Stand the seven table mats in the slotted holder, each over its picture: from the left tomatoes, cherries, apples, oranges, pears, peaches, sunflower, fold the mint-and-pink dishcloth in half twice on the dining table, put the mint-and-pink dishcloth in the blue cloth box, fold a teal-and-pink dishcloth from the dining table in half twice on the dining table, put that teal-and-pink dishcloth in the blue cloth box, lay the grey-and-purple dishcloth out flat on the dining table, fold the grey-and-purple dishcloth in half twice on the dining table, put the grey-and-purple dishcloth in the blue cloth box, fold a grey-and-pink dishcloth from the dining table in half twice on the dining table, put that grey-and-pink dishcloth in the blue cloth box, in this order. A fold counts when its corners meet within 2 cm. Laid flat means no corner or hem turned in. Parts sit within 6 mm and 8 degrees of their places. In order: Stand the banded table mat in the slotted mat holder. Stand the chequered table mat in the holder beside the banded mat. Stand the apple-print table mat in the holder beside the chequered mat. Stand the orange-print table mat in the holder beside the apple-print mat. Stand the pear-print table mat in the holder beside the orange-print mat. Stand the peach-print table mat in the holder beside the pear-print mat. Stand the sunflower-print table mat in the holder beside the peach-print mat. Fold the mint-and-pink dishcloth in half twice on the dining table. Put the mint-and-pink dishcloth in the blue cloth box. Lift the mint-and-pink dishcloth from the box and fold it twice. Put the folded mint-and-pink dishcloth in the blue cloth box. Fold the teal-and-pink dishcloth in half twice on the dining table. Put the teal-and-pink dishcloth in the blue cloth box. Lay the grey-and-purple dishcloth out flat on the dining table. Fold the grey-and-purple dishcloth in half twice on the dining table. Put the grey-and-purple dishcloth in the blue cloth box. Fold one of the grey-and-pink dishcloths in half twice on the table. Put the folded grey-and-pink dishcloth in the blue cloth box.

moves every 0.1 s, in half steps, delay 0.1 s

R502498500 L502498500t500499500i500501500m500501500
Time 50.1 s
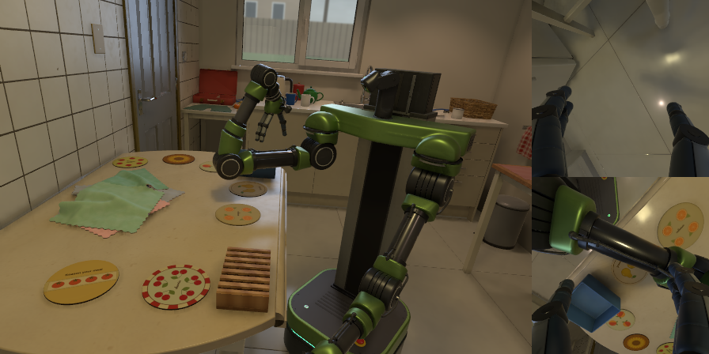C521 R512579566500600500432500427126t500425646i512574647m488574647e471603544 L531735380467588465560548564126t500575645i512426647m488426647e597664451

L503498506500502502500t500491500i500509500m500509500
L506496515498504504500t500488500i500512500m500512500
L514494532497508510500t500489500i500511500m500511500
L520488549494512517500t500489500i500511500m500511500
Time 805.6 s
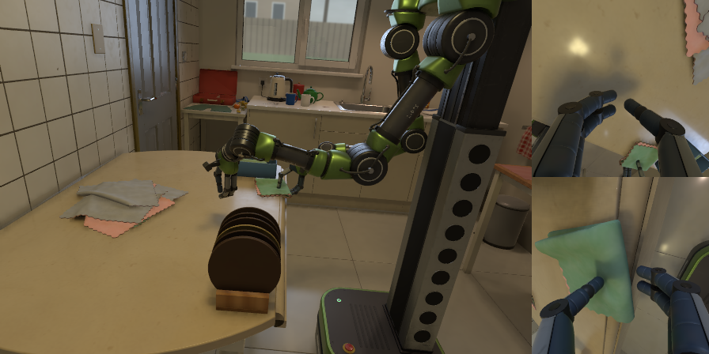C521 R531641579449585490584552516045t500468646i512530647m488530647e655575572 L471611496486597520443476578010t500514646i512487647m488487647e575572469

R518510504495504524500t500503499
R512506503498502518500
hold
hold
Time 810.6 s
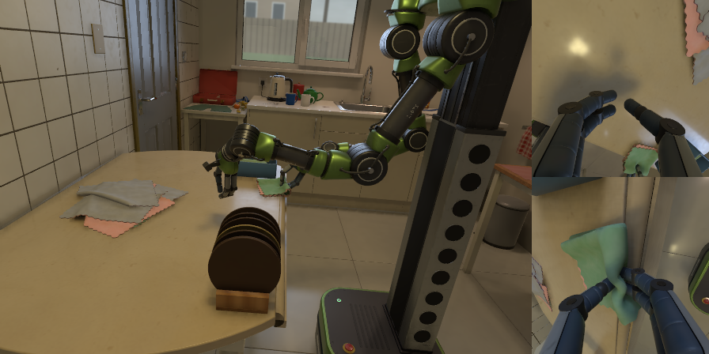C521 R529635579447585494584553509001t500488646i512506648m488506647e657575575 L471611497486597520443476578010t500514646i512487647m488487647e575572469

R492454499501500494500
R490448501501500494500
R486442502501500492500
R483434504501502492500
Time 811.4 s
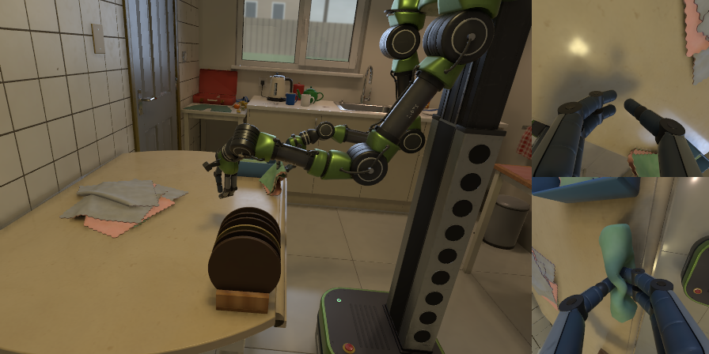C521 R523614580456590495589544509001t500488646i512506648m488506647e650577576 L471611497486597520443476578010t500514646i512487647m488487647e575572469

R463428526501504490500
R457434537501504492500
R454440549501504494500
R451448556501504494500
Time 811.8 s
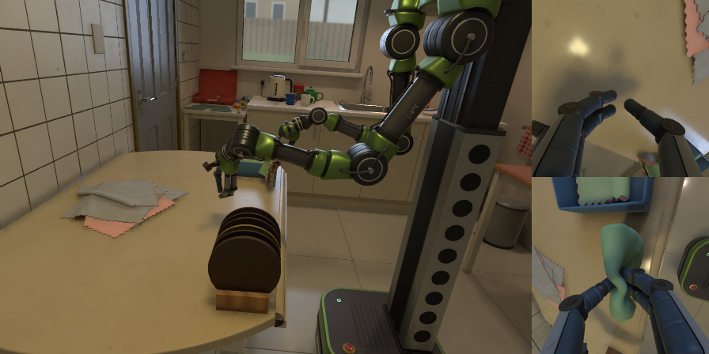C521 R516603586461592497592540506001t500488646i512506648m488506647e638580576 L471611496486597520443476578010t500514646i512487647m488487647e575572469

R450452560501504494500
R450454562
R450454562500504496500
R448456562500504496500
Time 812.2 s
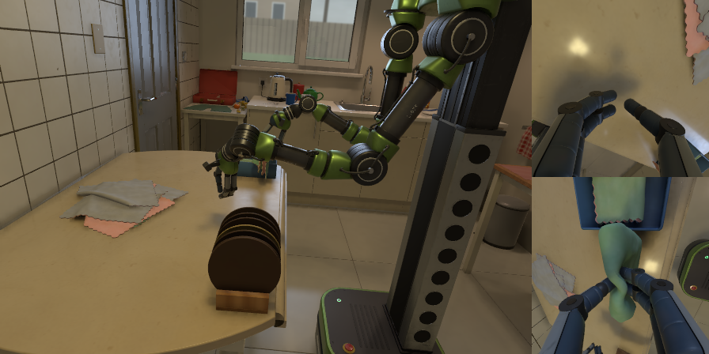C521 R508595597463593498593537505001t500488646i512506648m488506647e623581579 L471611497486597520443476578010t500514646i512487647m488487647e575572469

R448456562500506496500
R453458557
R459464551500504496500
R471472537
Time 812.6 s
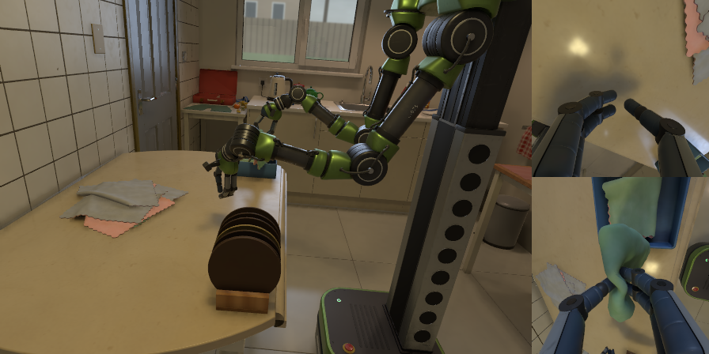C521 R499589607465594498594535502001t500488646i512506648m488506647e609580583 L471611497486597520443476578010t500514646i512487647m488487647e575572469

R481480526
hold
hold
hold
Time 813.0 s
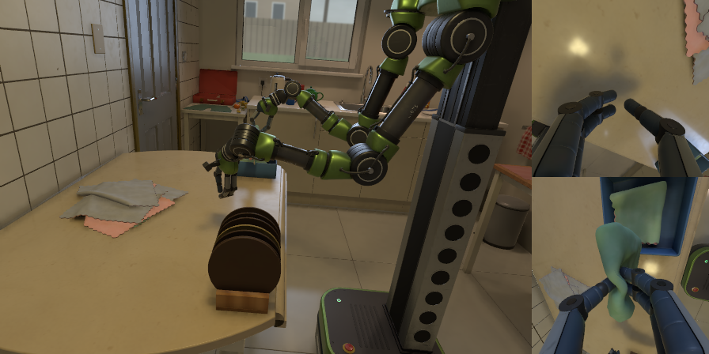C521 R496586610466594499594534502001t500488646i512506648m488506647e604579585 L471611497486597520443476578010t500514646i512487647m488487647e575572469

hold
hold
hold
hold
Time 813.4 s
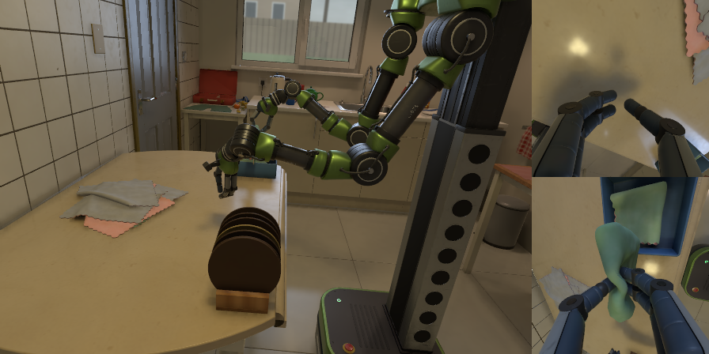C521 R496586610466594499594534502001t500488646i512506648m488506647e605579585 L471611497486597520443476578010t500514646i512487647m488487647e575572469

hold
hold
hold
hold
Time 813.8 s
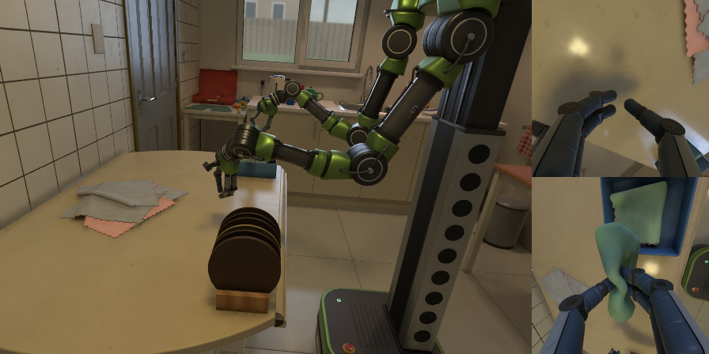C521 R496586610466594499594534502001t500488646i512506648m488506647e605579585 L471611497486597520443476578010t500514646i512487647m488487647e575572469

hold
hold
hold
R495496505
